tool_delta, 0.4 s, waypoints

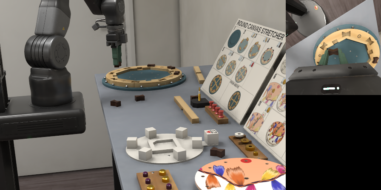R -123 396 1930, 1 100 -1, 26 1 97, 31. Base. Camera 488, -1 27 96, 100 5 0

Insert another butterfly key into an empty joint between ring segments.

R545554511499501497469 B500500500
